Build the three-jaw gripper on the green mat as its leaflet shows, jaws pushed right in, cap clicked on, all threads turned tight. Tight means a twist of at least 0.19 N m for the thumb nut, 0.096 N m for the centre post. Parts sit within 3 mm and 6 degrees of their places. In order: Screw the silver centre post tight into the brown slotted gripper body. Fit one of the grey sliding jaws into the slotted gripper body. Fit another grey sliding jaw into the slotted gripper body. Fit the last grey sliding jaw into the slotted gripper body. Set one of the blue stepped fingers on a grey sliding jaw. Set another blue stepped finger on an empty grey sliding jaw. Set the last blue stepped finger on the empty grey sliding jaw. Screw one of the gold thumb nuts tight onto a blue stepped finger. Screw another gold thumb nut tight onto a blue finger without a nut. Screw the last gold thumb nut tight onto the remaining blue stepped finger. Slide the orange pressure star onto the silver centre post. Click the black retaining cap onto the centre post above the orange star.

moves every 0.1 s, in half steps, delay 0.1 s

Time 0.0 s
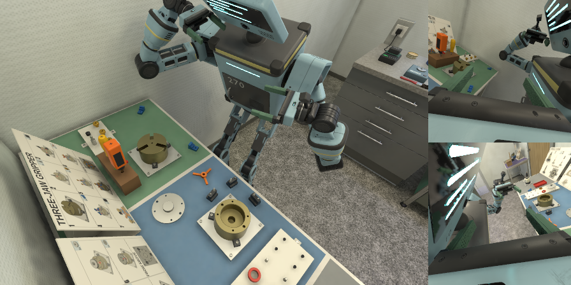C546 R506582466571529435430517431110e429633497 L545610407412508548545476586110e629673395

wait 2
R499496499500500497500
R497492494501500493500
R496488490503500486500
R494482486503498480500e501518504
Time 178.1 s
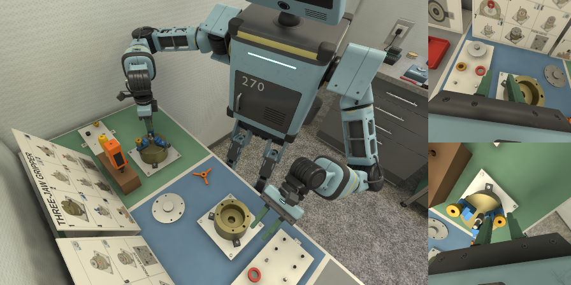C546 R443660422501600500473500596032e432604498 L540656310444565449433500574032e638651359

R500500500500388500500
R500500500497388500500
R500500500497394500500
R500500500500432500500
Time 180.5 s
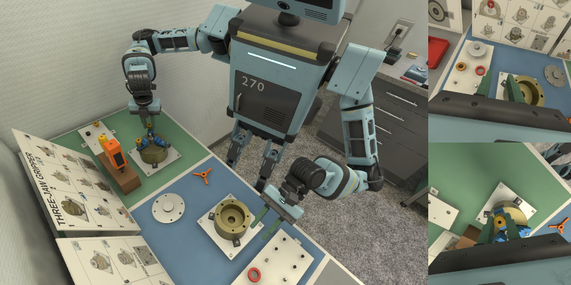C546 R443660422500600501600500493024e432606497 L540656310444565449433500574032e638651359

R501498502502614499500
R500498500502612499500
R500498500500614497500
R500498500500614500500
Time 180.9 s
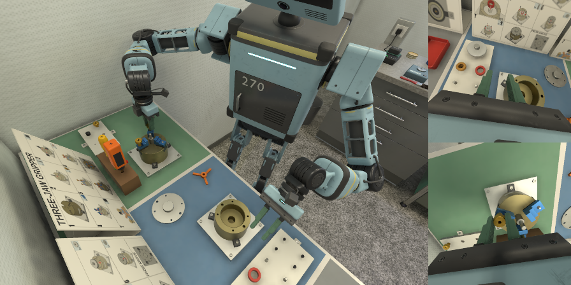C546 R443660422501600501561500421024e433606497 L540656310444565449433500574032e638651359

R502498499500612500500
R500498500500612500500
R500498500500612500500e500498500
R500498500500614500500
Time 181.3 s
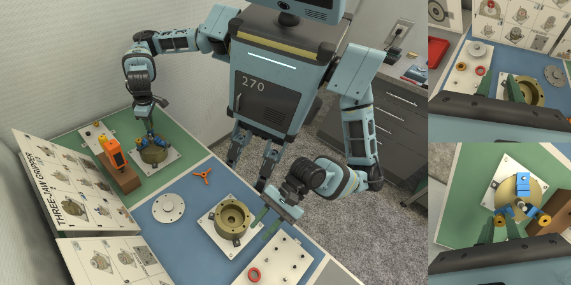C546 R443660422501600501472501404024e433607498 L540656310444565449433500574032e638651359

R500498500500606500500
R500498500500566500500
R500498500500524500500
hold
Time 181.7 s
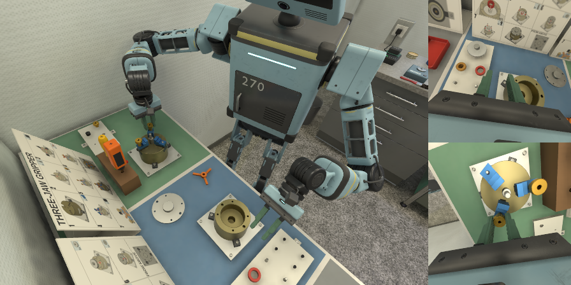C546 R443660422501600500423501436024e433608498 L540656310444565449433500574032e638651359

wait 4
R500496500
hold
hold
R500496500500454500510
R500496500500406500508
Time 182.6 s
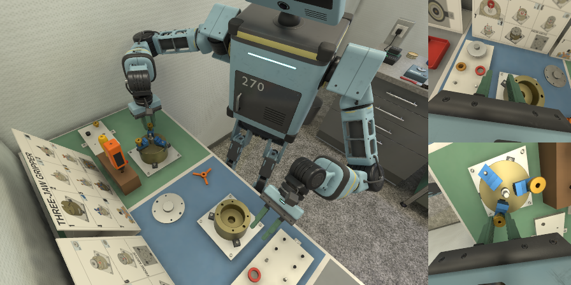C546 R443660422501600501424501435024e433608498 L540656310444565449433500574032e638651359

R501498502500388500500
R501502502499388498500e498490501
R500500500497388500500
R500498500498386501500
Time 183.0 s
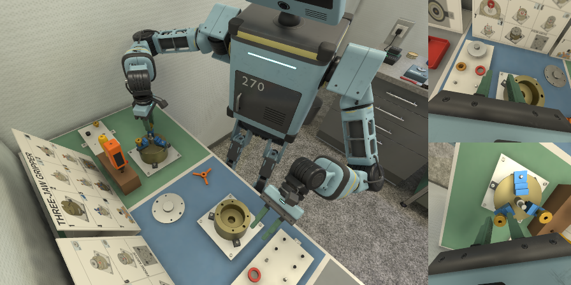C546 R443659422501600500506500400032e433606498 L540656310444565449433500574032e638651359

R500502500500386500500
R500500500500388500500
R500500500498388501500
R500500500498388501500
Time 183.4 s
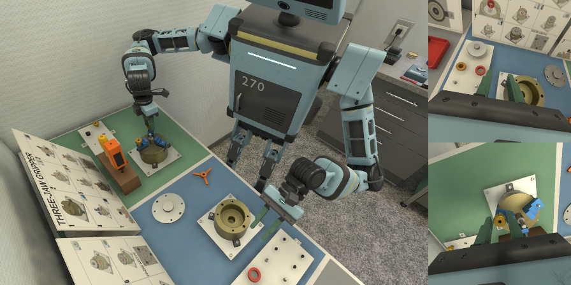C546 R443659422501600501572500430032e433606498 L540656310444565449433500574032e638651360

R500500500500388500500
R500500500500388500500
R500500500500388500500e498490501
R500500500500386500500
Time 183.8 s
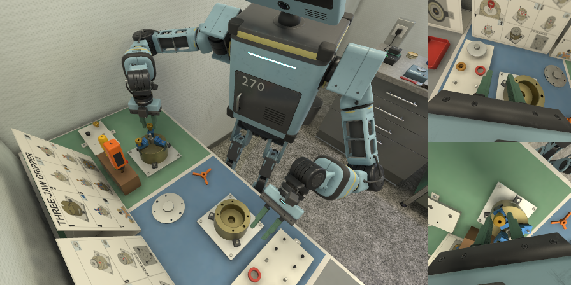C546 R443660422501600501600499506032e433606498 L540656310444565449433500574032e638651359

R499498498497386500500
R500500500499386498500
R498500501498388501500
R500500500498388501500
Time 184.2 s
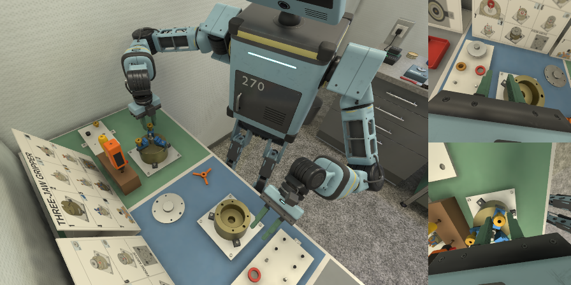C546 R443659422502600501562499578032e432605498 L540656310444565449433500574032e638651360

R500500500498388501500
R500500500498388501500
R500500500498388501500
R500500500500386500500
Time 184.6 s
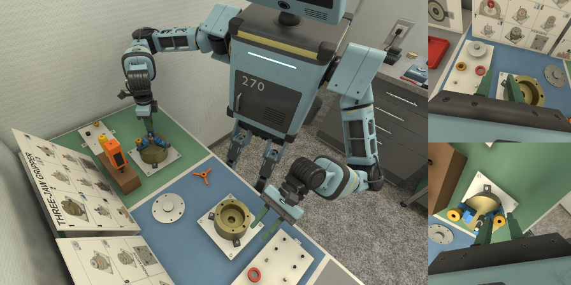C546 R443660422501600500484500599032e432605498 L540656310444565449433500574032e638651360

R500500500500388500500e497492497
R500500500498386501500
R500498500498388501500
R500498500500394500500
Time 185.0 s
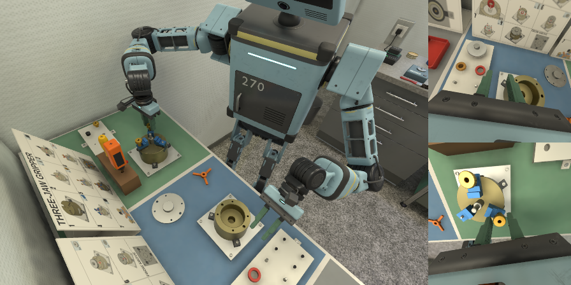C546 R443660422501600500415500553032e432604498 L540656310444565449433500574032e638652359

R500500500500434500500
hold
R500500500
R500500500499500498500
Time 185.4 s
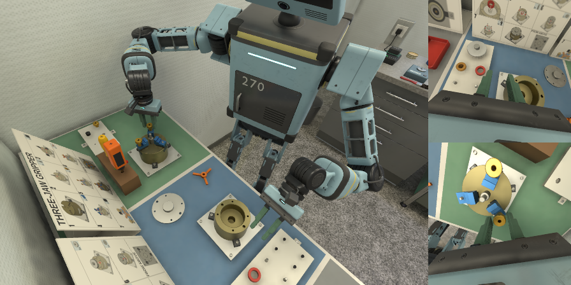C546 R443659422501600501401500516032e432604498 L540656310444565449433500574032e638651359

hold
hold
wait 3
R500502500
hold
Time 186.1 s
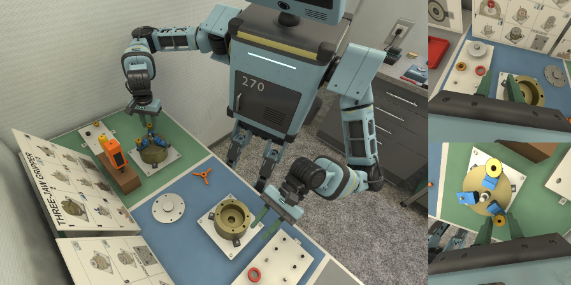C546 R443660422501600500401501516032e432604498 L540656310444565449433500574032e638651359

hold
hold
R502500499501546502481
R502500499503594500500
R500500500502612499500
